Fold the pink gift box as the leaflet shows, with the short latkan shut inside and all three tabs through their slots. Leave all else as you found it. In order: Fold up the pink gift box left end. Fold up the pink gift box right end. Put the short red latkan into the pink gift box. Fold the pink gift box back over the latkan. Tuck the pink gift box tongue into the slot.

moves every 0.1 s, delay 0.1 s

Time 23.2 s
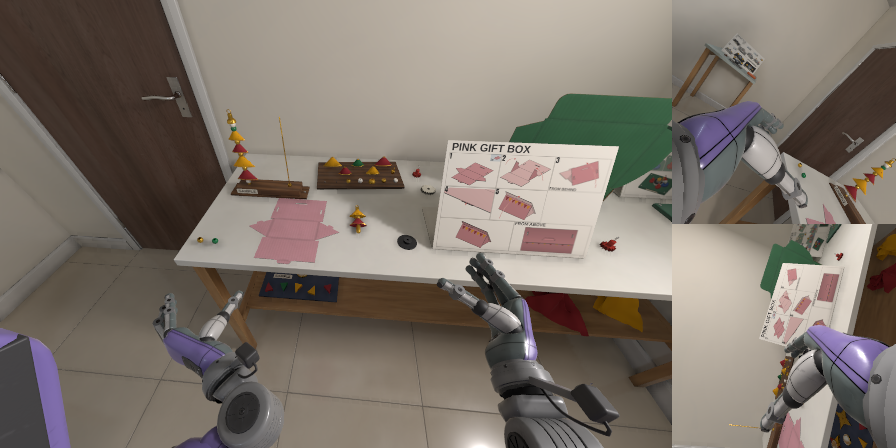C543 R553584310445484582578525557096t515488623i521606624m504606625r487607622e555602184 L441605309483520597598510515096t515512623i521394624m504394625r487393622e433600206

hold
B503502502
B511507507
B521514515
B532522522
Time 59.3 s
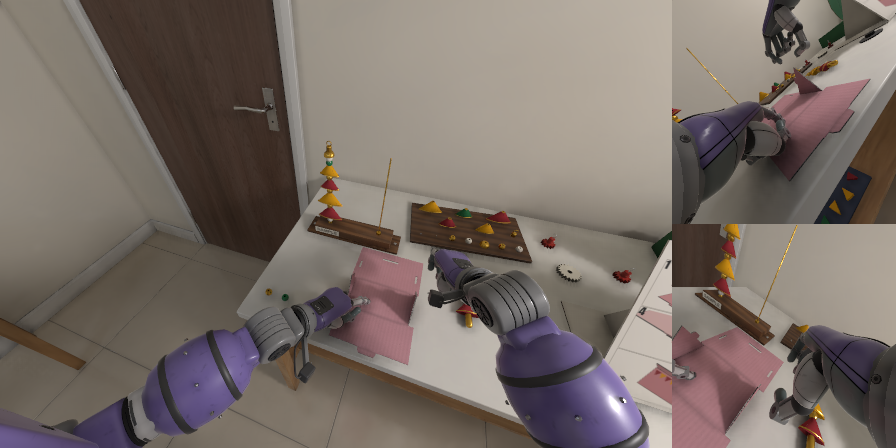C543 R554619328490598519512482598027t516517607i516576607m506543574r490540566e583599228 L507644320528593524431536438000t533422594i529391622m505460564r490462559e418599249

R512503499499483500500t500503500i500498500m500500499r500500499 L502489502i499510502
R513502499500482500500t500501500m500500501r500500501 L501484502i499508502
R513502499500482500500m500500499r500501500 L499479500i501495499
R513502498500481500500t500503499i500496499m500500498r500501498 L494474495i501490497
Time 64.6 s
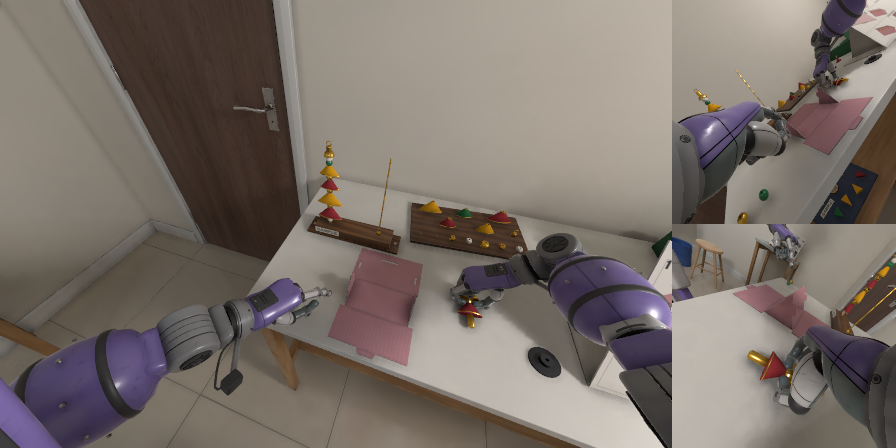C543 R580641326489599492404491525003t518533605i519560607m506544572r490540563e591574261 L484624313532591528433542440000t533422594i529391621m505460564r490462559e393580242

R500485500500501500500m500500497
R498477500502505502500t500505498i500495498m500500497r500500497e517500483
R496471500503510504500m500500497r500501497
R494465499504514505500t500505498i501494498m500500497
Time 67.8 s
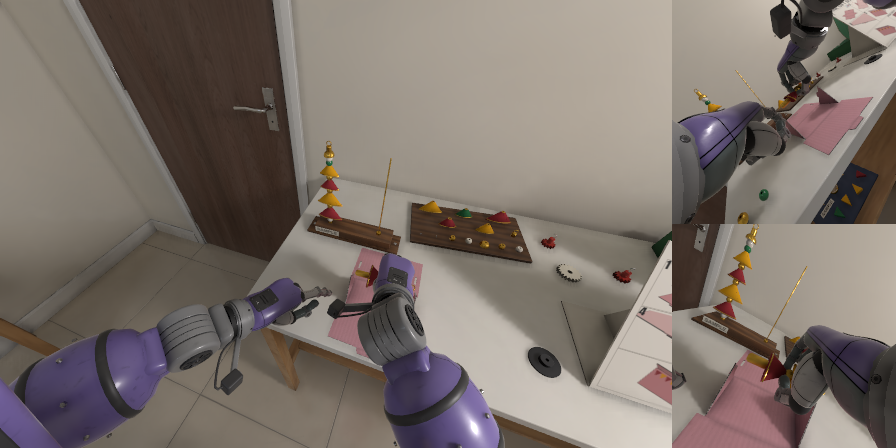C543 R527618328503592538536463586002t517534606i518559608m506545563r490543556e554607227 L484624313532591528433542440000t533422594i529391621m505460564r490462559e393580242

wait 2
R500508501496500502500e507498507
R500517502491499503500e514495515
R501525504486498504500e519493521
R501527504485498505500e520491523
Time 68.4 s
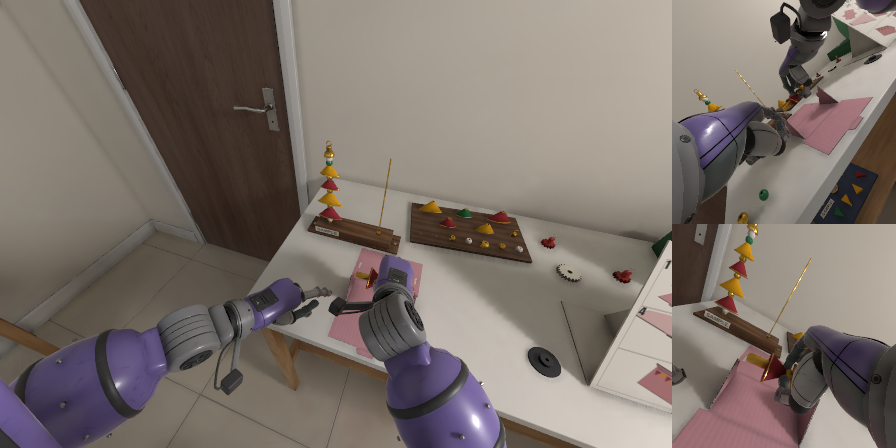C543 R527621328501594533536469588002t517534606i518559608m506545563r490543556e557606230 L484624313532591528433542440000t533422594i529391621m505460564r490462559e393580242

R501526503487499505500e518491521
R501523502489499504500e510494514
R500520501493499503500e502498505
R500518501e499500500
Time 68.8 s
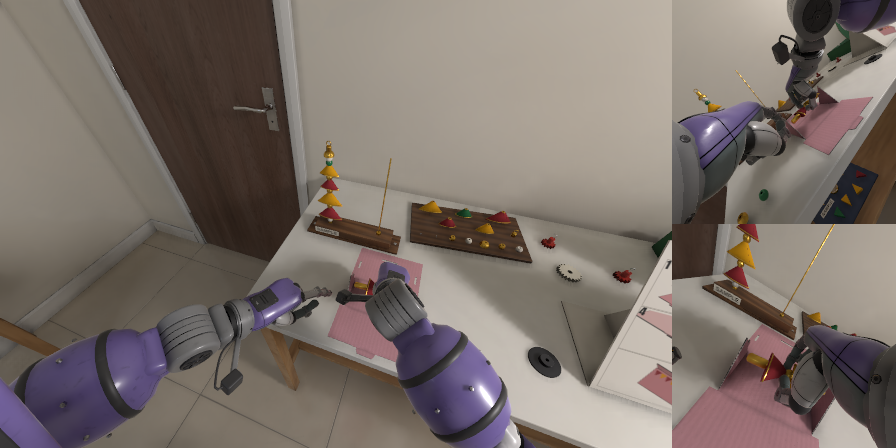C543 R527633329495599514536489593002t517534606i518559608m506545563r490543556e563603238 L484624313532591528432542440000t533422594i529391621m505460564r490462559e393580242

R500517501e499501497
R500515500e499501497
R500509500
hold
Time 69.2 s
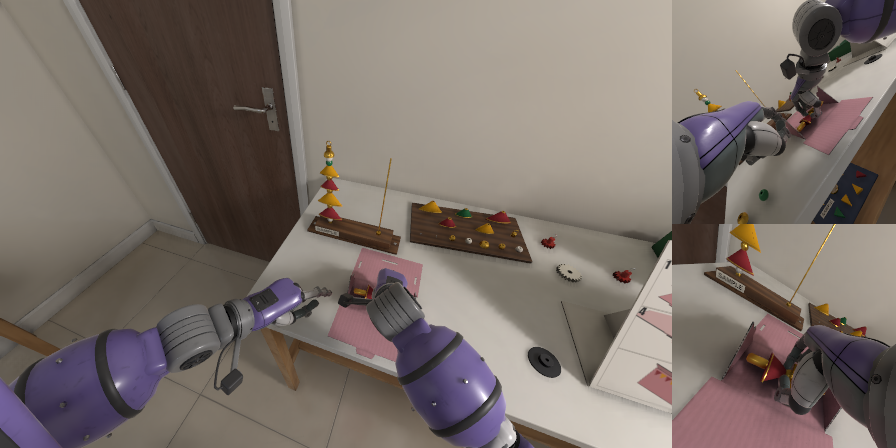C543 R527640329493599512535491593002t517534606i518559608m506545563r490543556e563603237 L484624313532591528433542440000t533422594i529391621m505460564r490462559e393580242

hold
Rt501504498i501495497
Rt500501499i500498499
R500500500t500499500i500501500
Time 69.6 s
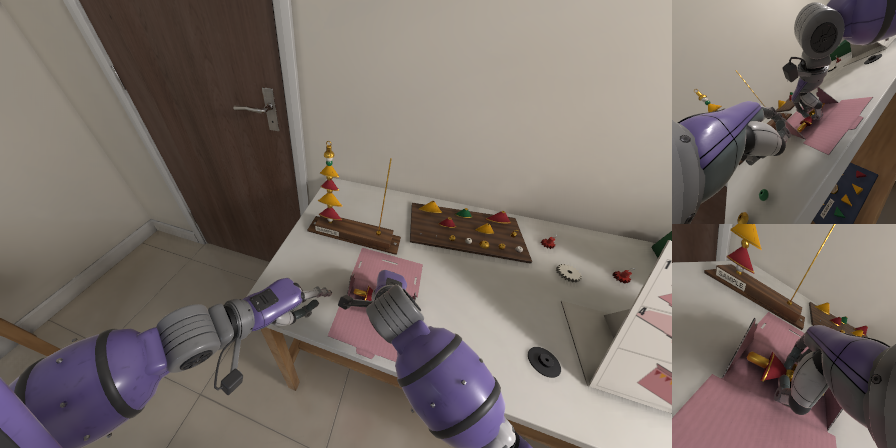C543 R527640329493599512535491593002t517534606i518559608m506545563r490543556e563603237 L484624313532591528433542440000t533422594i529391621m505460564r490462559e393580242

Rt500499500
Rt500498501i500502500
Rt500497500i500502500
Rt500494500i499507500m500500502r500499502
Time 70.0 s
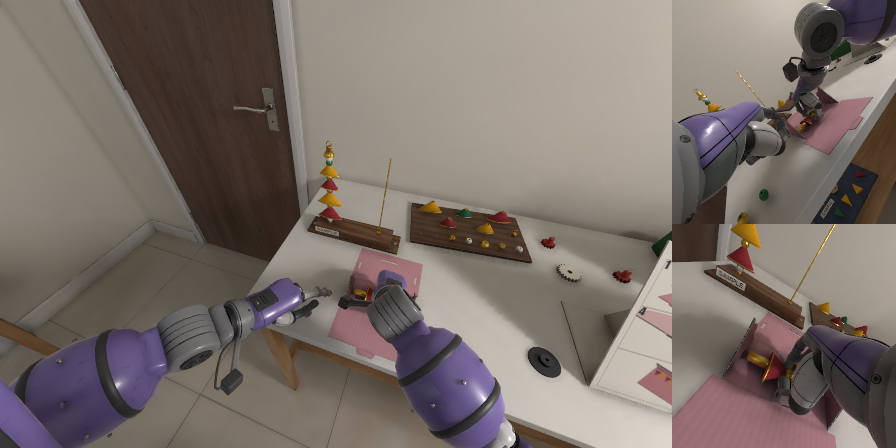C543 R527640329493599512535491593005t517533606i518560608m506545563r490543556e563603237 L484624313532591528433542440000t533422594i529391621m505460564r490462559e393580242

Rt499491499i498511500m500499506r500499505
Rt498487501i498515500r500499505
Rm500500506r500499506
Rt499493501m500500506r500499505
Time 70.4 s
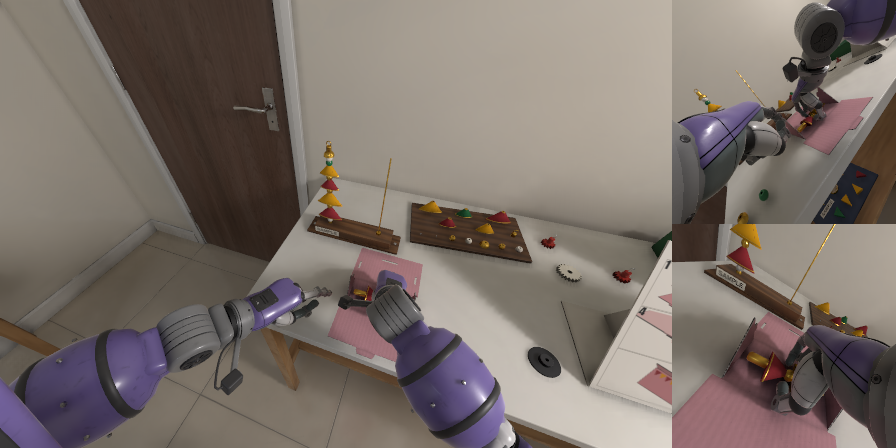C543 R527640329493599512535491593020t516523606i517571608m506544568r490542560e563603237 L484624313532591528433542440000t533422594i529391621m505460564r490462559e393580242

Rt500497500r500499504
Rr500499503
Rt500499500
hold
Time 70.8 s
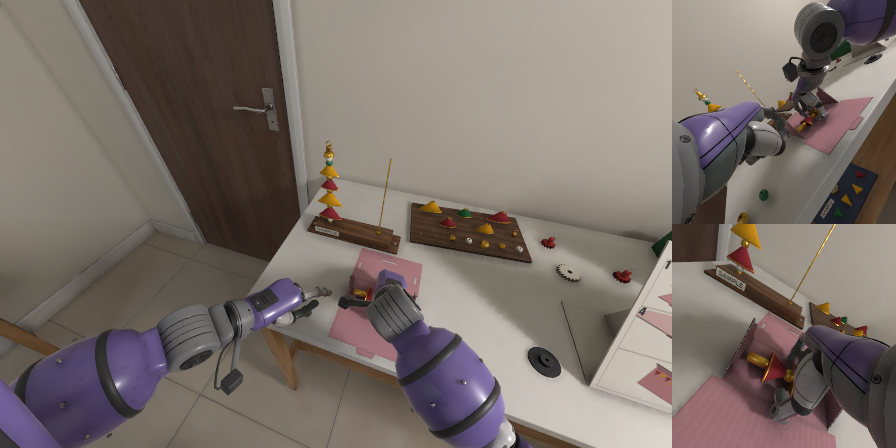C543 R527640329493599512535491593029t515516607i516578608m506544574r490540566e563603237 L484624313532591528433542440000t533422594i529391621m505460564r490462559e393580242

Rt501499500
R500499500
R500498500
R500494500
R500483500e504497506
R501470501t500501500e512492515
